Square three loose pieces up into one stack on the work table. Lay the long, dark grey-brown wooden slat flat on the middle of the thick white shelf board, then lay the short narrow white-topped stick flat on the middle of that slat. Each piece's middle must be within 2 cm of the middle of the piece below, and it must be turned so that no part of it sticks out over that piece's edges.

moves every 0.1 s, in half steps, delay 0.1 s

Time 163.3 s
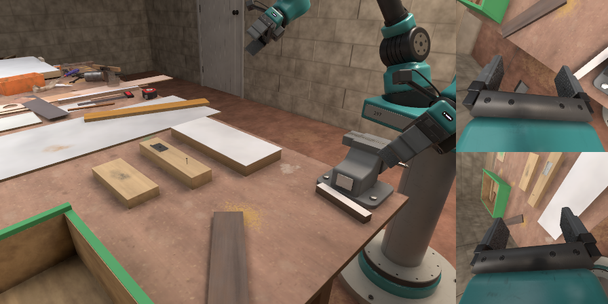C527 R517535494429559461501557582094 L572567370423562486530555578094

hold
L496502502500502502500
L490502501497508506500
L480506504497516512500
L471508509498524518500
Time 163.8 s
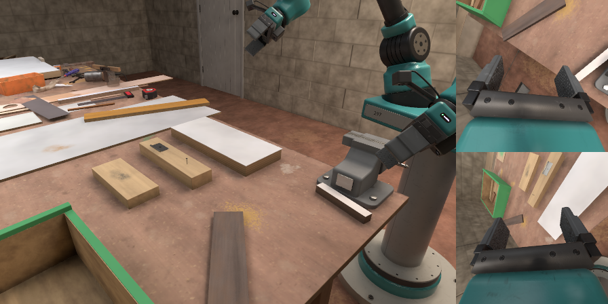C527 R517535494429559461501557582094 L570567370420559489532557576094

L465510513500534520500
L462510514500542520500
L460512516498550518500
L462514516497556514500
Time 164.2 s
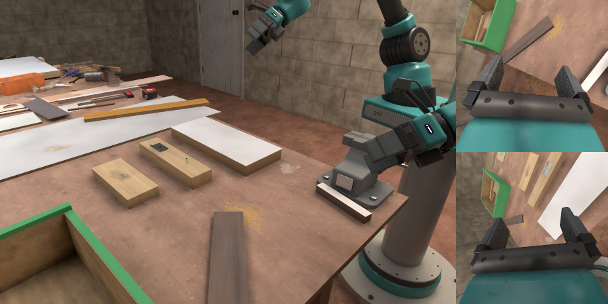C527 R517535494429559461501557582094 L563569373413547512542562566094

L466516517495558508500
L468516515492558503500
L470516517488558499500
L472516515484558494500
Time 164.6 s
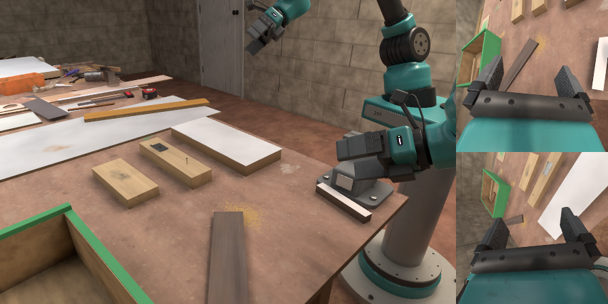C527 R517535494429559461501557582094 L555573376423544547562567540094

L475516514481558492500
L477518512479556492500
L477518508475554491500
L479518508471552489500
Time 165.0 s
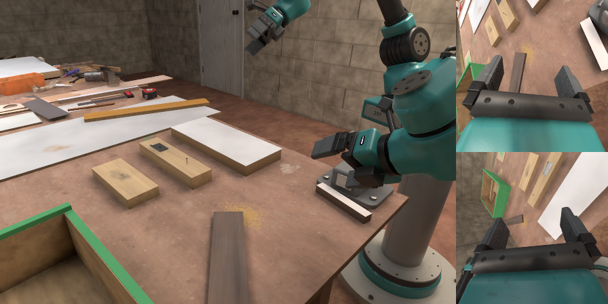C527 R517535494429559461501557582094 L550576379451556567575566500094

L479518508469550491500
L477518506467550491500
L478518504467550493500
L478518504467550493500
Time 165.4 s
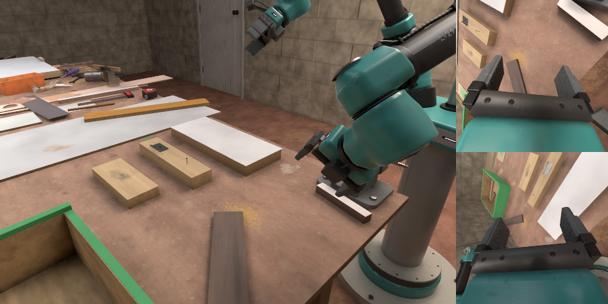C527 R517535494429559461501557582094 L545580380482574565571555456094

L478516502466550495500
L476516502464550494500
L476516502464550496500
L476516502466550497500
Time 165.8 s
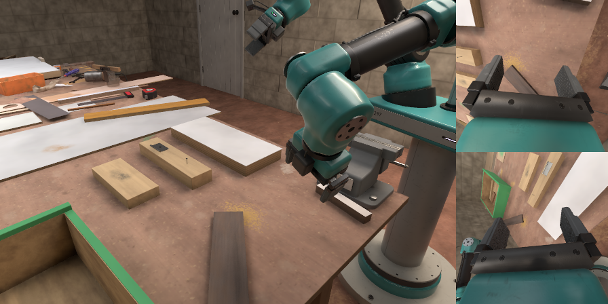C527 R517535494429559461502557582094 L540583380507589545549536421094

L476516500468552497500
L474516499468554497500
L474516499468554497500
L474514499470554495500
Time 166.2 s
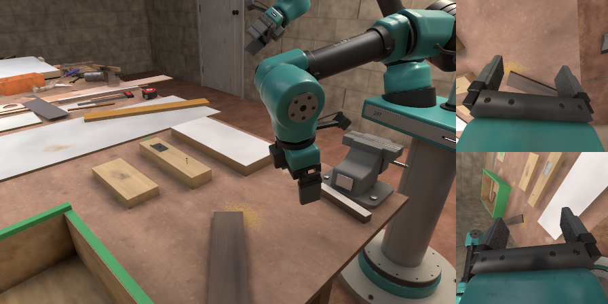C527 R517535494429559461501557582094 L535586379522596517514514402094

L472514497472554495500
L472514497475554493500
L472512499477554492500
L470512499477556490500
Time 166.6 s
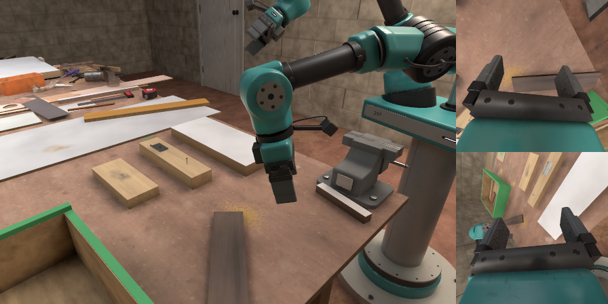C527 R517535494429559461501557582094 L529589379527595488474495404094

L468510499477556490500
L468512499479556490500
L468512499481558488500
L466512499483556486500
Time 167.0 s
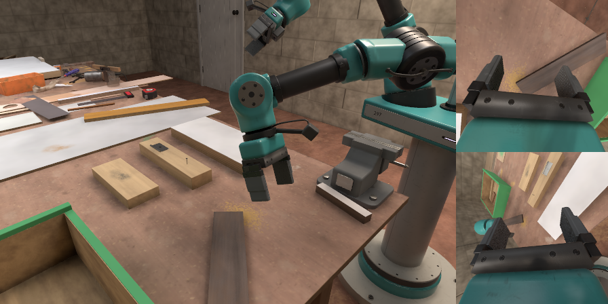C527 R517535494429559461501557582094 L522591379524589461435485425094

L464514500483556484500
L464516500483556484500
L464516500485556485500
L462520502488556483500
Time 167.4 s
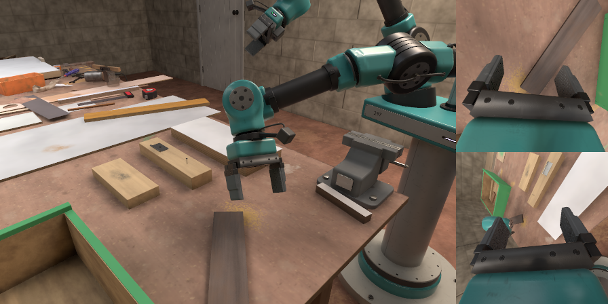C527 R517535494429559461501557582094 L515594379513581443409487461094

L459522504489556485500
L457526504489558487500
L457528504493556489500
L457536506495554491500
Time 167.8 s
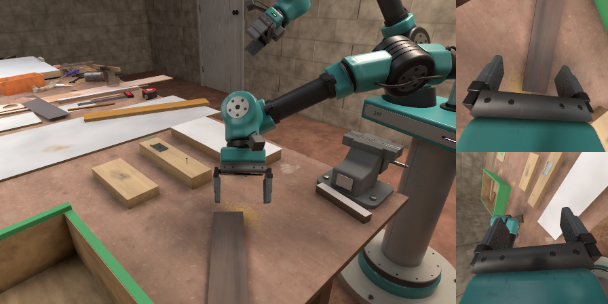C527 R517535494429559461501557582094 L506599380496576435400498504094

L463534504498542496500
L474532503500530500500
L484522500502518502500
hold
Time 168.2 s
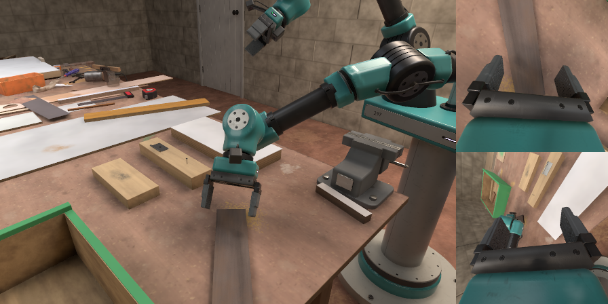C527 R517535494429559461501557582094 L499606381480575437405501532094

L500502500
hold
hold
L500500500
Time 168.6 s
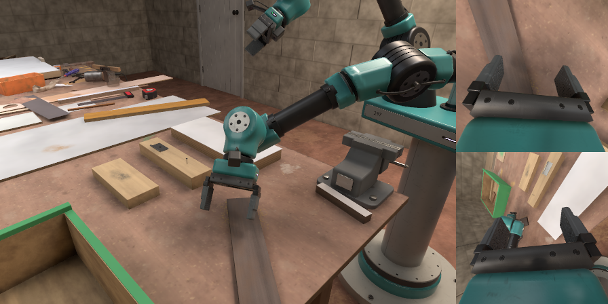C527 R517535494429559461501557582094 L499607381479576438406500533094

hold
hold
L504500500500498500500
L510500499500494500500
L516500498502486500500
